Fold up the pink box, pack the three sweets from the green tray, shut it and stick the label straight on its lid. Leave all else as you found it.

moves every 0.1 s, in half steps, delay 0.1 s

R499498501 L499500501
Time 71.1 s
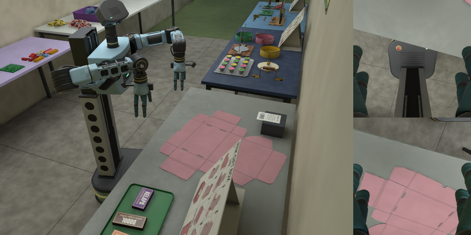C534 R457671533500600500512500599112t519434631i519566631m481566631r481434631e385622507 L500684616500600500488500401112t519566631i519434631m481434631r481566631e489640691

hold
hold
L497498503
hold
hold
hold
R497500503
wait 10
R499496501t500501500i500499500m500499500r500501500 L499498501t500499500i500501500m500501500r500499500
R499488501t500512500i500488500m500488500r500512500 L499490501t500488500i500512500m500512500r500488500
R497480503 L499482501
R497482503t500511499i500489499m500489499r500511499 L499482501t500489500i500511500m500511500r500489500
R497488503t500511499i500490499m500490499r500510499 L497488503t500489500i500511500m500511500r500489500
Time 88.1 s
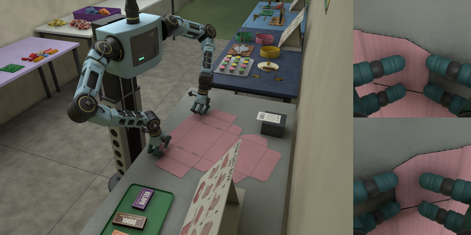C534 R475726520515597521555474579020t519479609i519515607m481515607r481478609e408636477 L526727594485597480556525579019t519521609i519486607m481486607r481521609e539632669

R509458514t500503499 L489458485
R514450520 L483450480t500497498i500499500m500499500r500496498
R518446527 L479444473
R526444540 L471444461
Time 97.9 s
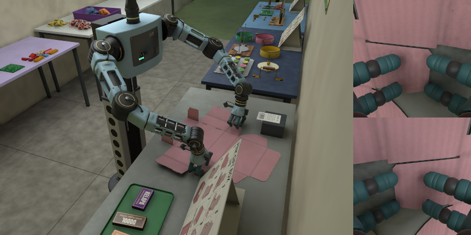C534 R522726487514597521555475579025t519478611i519519609m481519609r481478610e445640485 L573726561485597480555525580025t519522610i519481609m481481609r481522610e546639632

R510448522r500505498 L483448482t500495498r500495498e511476502
R516444530t500506497r500506497 L477444474t500494497r500494498
R525442541r500507497 L470442462t500493497
R533444553t500507497 L462446450r500493497
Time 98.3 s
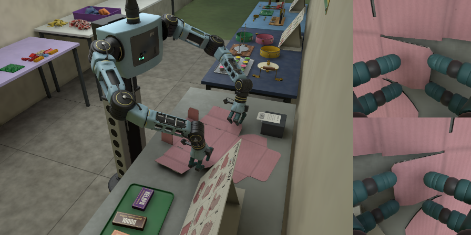C534 R523718489514597520555475580025t519478610i519519609m481519609r481478610e444636483 L572718559486597480555525580025t519522610i519481609m481481609r481522610e548635634

R542456567t500507498r500507498 L453456436t500493497
R549470577r500506499e541492520 L446472425t500494499r500494499
R554494583507500495500e547504529 L440494417495500506500
R556518585514500491500t500500502r500501502e543518536 L439520416486500509500r500499502
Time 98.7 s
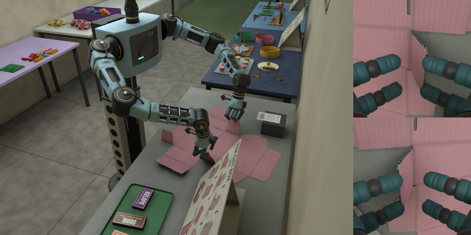C534 R529709498515597521555475580017t519486606i519519609m481519609r481485606e450634485 L565709550486597479555525580017t519515606i519481609m481481609r481515606e548634628

R552544579523500483500t500497503r500498503 L445546424477500517500t500502502r500502503
R545566570530500479500t500495504r500495504 L452566433469500520500t500505503r500505504
R533586553535500475500t500492505r500493505 L465586450465500525500t500508504r500508505
R526584542537500474500t500494502r500494503 L471582458462498525500t500506503r500506503
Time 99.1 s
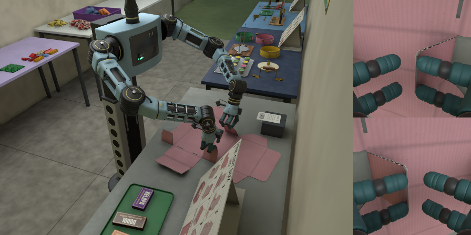C534 R538716510521592532552462576018t519485609i519519609m481519609r481485608e454641492 L557716538477592469553538576018t519515608i519481609m481481609r481515608e544641622

R511562526527502479500r500497501 L479562478471498517500t500505502
R501534514514502488500t500497500r500498500 L487532494483498507500r500502500
R491490495494502500500 L501488511503500494500t500501500
R480460480478500513500 L513460525519500485500e529462518
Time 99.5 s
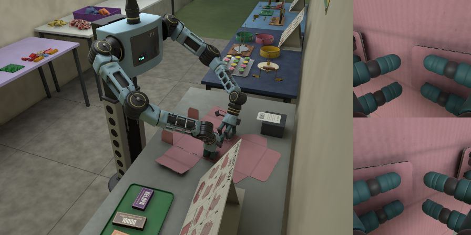C534 R541724514530585544548447570021t519482608i519519609m481519609r481483608e454646497 L554723534469585457549553570021t519518608i519481609m481481609r481517608e540646620

R469438456470500519500r500498501 L529438545529498480500r500502501e541442529
R457426440466500523500 L539428562533498478500
R447424431469500520500 L545424575531500480500
R447426428473500518500t500501500e476442452 L547426577527500482500
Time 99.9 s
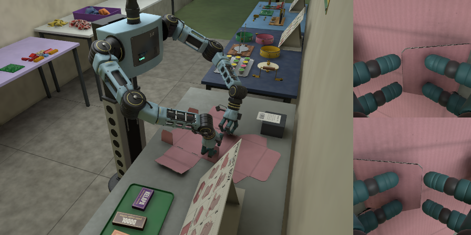C534 R536715508522593530553463576024t519479610i519519609m481519609r481481609e451638488 L559715540479593469553537576022t519520609i519481609m481481609r481519609e546637626

R459444444t500502500 L537444557t500499500
R474468466 L522468536511500494500
R488486486496500504500
hold
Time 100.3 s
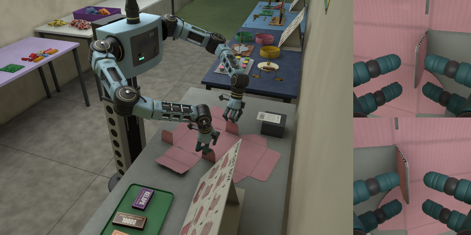C534 R530707499516596521555473579022t519481610i519519609m481519609r481481609e447633483 L564707549485596478555526579022t519519609i519481609m481481609r481520609e549632631

hold
L499498501
hold
hold
R496500502
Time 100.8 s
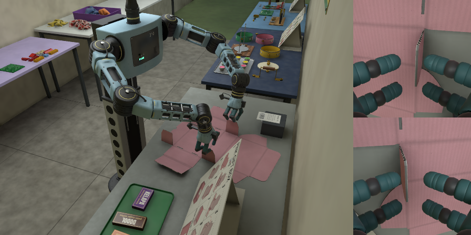C534 R530707499515597521555475580022t519481610i519519609m481519609r481481609e448633483 L565707549485597479555526579021t519519609i519481609m481481609r481520609e549632631

hold
hold
R497498500
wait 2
R486492533489500509500t500491503i500509503m500509503r500492503 L465496525503500497500
R475488566477500517500 L430492548508500494500
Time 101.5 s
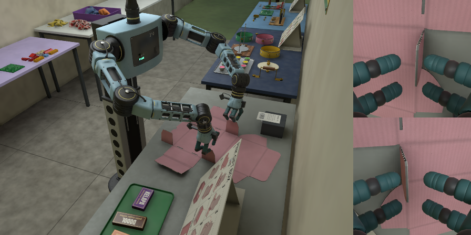C534 R529707499514597520555476580025t519479610i519521610m481521610r481479610e448633483 L564707550485597479555525580021t519519609i519481609m481481609r481520609e549632631

R464488597466500523500t500494501i500507502m500507502 L399490568512500492500
R461496610463500523500t500498500 L387490578514500491500e502484564
R461522613473500518500 L384490579515500492500
R463550610r500499500 L384490579514500494500
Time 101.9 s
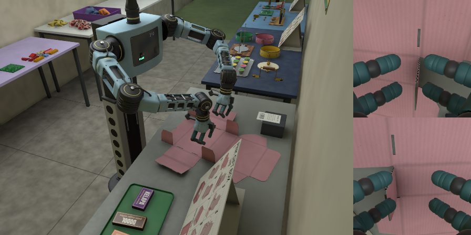C534 R524707515502600502557497582038t519473612i519527612m481527612r481473612e454631486 L548706561491599485556517581021t519519609i519481609m481481609r481520609e549630642

R464574602 L384490576514500494500
R468584592499500501500e522542541 L382490577515502492500
R475588566 L382490577515502492500
R485584540 L385492577515500492500
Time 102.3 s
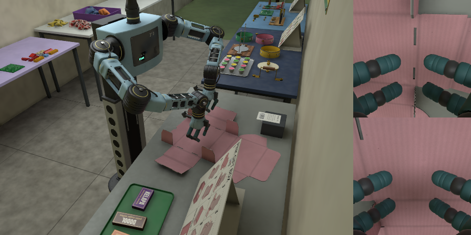C534 R519719530500600499557501582038t519473612i519527612m481527612r481472612e458637493 L531704573496600493557508582021t519519609i519481609m481481609r481520609e548629649

R492570517 L393504571514500494500
R496552504 L406518563512500495500e493516502
R497532500 L432542543510500495500
L459558525
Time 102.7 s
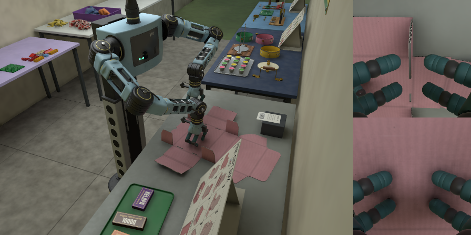C534 R519727532500600499557500582038t519473611i519527611m481527611r481473612e458641496 L516706584500600499557501582021t519519609i519481609m481481609r481520609e547632651

L484552509
hold
Ri500501501
Rt500499501m500501501
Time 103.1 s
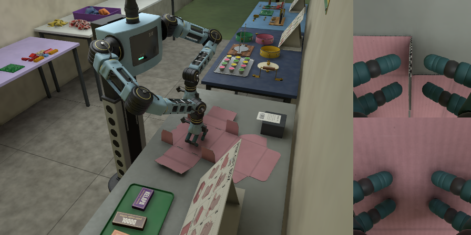C534 R519727532500600499557500582037t519473611i519527611m481527611r481473611e458641497 L514713585500600500557500582021t519519609i519481609m481481609r481520609e546635650

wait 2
Rr500499501
hold
Rt500498502i500502502 L501498499
Rm500502502
hold
L501500499
hold
Ri500503503r500498502
hold
Lm500504503r500496503
Rt500497503
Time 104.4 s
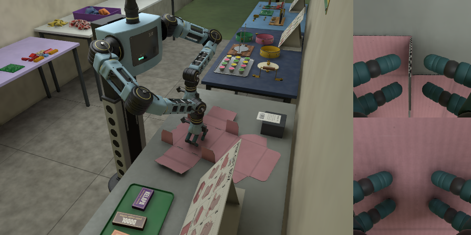C534 R519727532500600500557500582037t518473611i519527611m481527611r481473611e458641497 L514713585500600500557500582021t519519609i519481609m481482610r481519610e546635650

Rm500503502 Lm500504503
Ri500504503 Lm500504502r500496502
Lm500504502r500496502
Lm500504502r500496502
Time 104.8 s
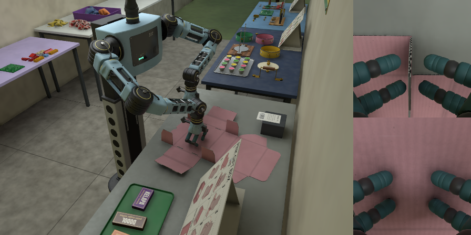C534 R519727532500600500557501582037t519473611i519526612m481527612r481473612e459641497 L514713585500600500557500582021t519519609i519481609m481487613r481514613e546635650

Lm500504502r500496502
Ri500505503 Lm500505502r500495502
Rt500496503m500504502 Lm500506500r500495501
Lm500506499r500494500
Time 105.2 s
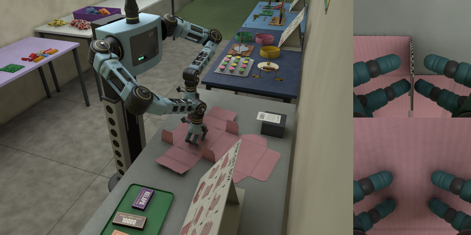C534 R519727532500600500557500582037t519473612i519527612m481527612r481473612e459641497 L514713585500600500557500582021t519519609i519481609m481492615r481509615e546635650

Rt500496503 Lm500507498r500493499
Rm500504502 Lm500507498r500493498
Ri500506503 Lm500507497r500493497
hold
L501500499
L510496492
L522490485
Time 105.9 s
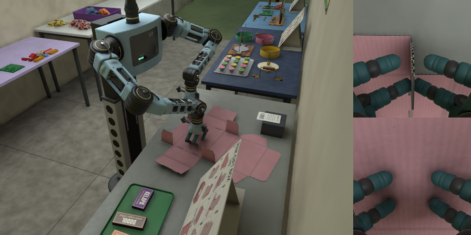C534 R519727532500600500557500582038t519473612i519527612m481527612r481473612e459641497 L514712585500600500557500582021t519519609i519481609m481493616r481508617e546634650

Rt500495503 L535488475
Ri500507503r500498502 L545490468
L552496463
L556504462
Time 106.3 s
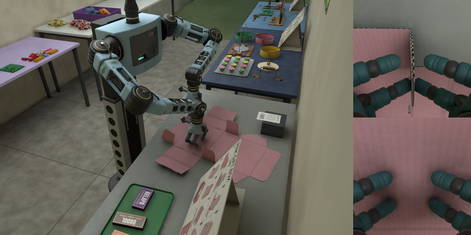C534 R519727532500600499557500582038t519473612i519527612m481527612r481473612e459641497 L519711582500600500557500582021t519519609i519481609m481493616r481508617e547633648

L556512462
Rm500504502 L555522463
L550530465
L548538468
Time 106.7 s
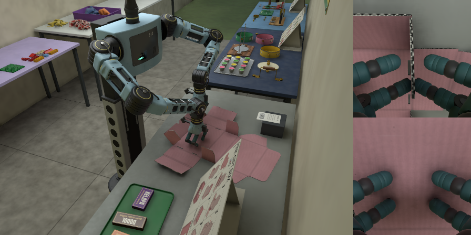C534 R519727532500600499557500582038t519473612i519527612m481527612r481473612e459641497 L527712576500600500557500582021t519519609i519481609m481494616r481508617e548634644

L542546471
Ri500507503 L535548475
L523538483
hold
